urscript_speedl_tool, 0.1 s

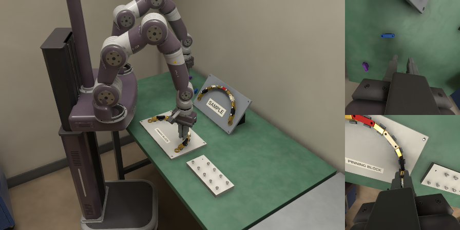R 52 823 992, 0 100 -1, 88 0 -47, 10. L 68 798 1458, -1 100 0, -77 0 -64, 26. Base. Camera 1753, 0 59 81, 100 -1 0

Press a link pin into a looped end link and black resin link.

speedl(in_tool([0.000, -0.004, 0.001, 0.00, 0.00, 0.00]), a=5) # right
rq_move(255) # right
speedl(in_tool([0.000, 0.000, 0.000, 0.00, 0.00, 0.00]), a=5) # left
rq_move(184) # left
set_base([0.000, 0.000, 0.00])
